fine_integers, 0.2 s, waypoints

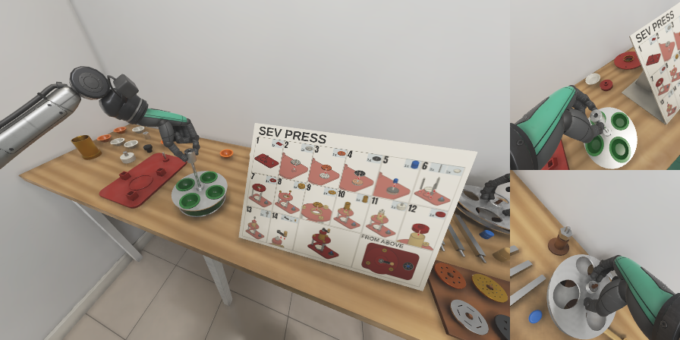R 459 -695 53, 0 0 -100, 100 -9 0, 41, tips 15 19 124, 23 75 125, 6 75 125, -10 41 66, -21 39 60. L 525 174 179, -18 -27 -95, -82 58 0, 10, tips 15 -30 124, 16 -64 125, 7 -45 63, -10 -43 56, -22 -42 51. Base. Head 0 32. Camera 149 0 436, 77 0 -64, 0 -100 0
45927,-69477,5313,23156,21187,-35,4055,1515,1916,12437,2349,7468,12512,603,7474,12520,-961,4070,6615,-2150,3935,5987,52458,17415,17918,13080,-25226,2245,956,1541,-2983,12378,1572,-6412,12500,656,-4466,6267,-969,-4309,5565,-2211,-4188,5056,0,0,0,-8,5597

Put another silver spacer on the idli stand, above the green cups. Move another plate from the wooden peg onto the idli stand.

45967,-69460,5291,23157,21188,-37,4034,1497,1891,12422,2343,7451,12510,602,7533,12560,-961,4069,6626,-2134,3938,5995,52477,17404,16513,13084,-25228,2246,0,1637,-3958,12099,1624,-5502,12275,657,-4468,6259,-978,-4330,5559,-2180,-4190,5050,7,11,1,-8,5597
